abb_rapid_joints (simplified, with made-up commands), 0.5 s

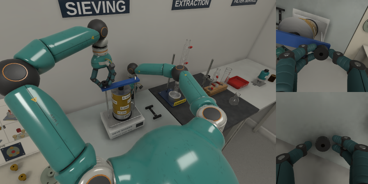R joints 117 50 -90 67 -79 79 99, 638 -163 20, 0 1 -100, -53 85 1, 44, tips 0 -31 145, 12 30 146, -12 30 147. L joints 165 56 -103 90 -46 95 165, 455 76 332, 0 0 -100, -22 98 0, 23, tips 0 20 145, 12 -19 146, -12 -20 146. Torso joints 359. Base. Camera -99 218 729, 67 -39 -63, -48 -88 4
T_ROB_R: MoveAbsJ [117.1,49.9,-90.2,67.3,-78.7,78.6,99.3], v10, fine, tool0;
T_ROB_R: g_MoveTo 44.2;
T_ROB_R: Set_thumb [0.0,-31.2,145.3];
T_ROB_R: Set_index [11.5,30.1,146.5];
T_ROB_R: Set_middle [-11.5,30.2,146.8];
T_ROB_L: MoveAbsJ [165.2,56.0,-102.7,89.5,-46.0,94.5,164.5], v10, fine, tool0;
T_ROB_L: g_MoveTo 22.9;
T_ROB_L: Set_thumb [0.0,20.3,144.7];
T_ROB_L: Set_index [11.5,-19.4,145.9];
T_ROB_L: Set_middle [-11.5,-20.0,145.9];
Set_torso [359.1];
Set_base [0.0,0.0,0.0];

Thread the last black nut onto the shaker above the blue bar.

T_ROB_R: MoveAbsJ [117.1,50.0,-90.2,67.4,-78.7,78.6,99.4], v10, fine, tool0;
T_ROB_R: g_MoveTo 26.8;
T_ROB_R: Set_thumb [0.0,-19.2,145.3];
T_ROB_R: Set_index [11.5,18.1,146.5];
T_ROB_R: Set_middle [-11.5,18.2,146.8];
T_ROB_L: MoveAbsJ [165.2,56.1,-102.6,89.7,-45.9,94.5,164.6], v10, fine, tool0;
T_ROB_L: g_MoveTo 8.3;
T_ROB_L: Set_thumb [0.0,8.0,140.4];
T_ROB_L: Set_index [11.5,-7.5,141.8];
T_ROB_L: Set_middle [-11.5,-11.0,143.1];
Set_base [-0.1,-0.1,0.0];
